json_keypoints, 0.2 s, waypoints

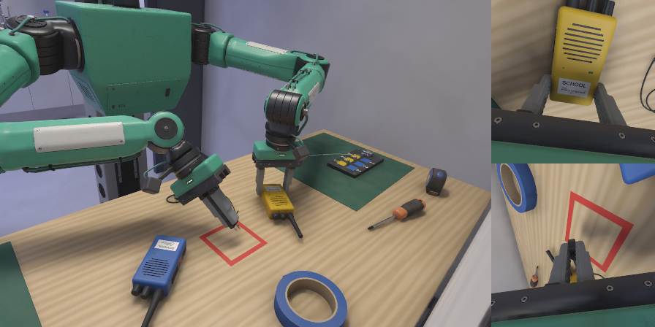R 653 -95 901, 64 30 -71, -64 -30 -70, 8. L 608 87 879, 0 0 -100, -53 -85 0, 57. Camera 998 -424 1273, -62 64 -46, 68 72 9
{"right": {"points": [576.3, -130.9, 985.7, 661.9, -90.5, 910.5, 643.5, -99.0, 890.5]}, "left": {"points": [608.1, 87.2, 998.8, 587.5, 54.4, 878.9, 628.4, 120.1, 878.8]}}

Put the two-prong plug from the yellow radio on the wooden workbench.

{"right": {"points": [576.3, -130.1, 986.4, 659.1, -91.0, 908.3, 646.2, -96.9, 894.2]}, "left": {"points": [607.6, 89.2, 998.9, 589.7, 60.1, 879.0, 625.3, 117.4, 878.8]}}
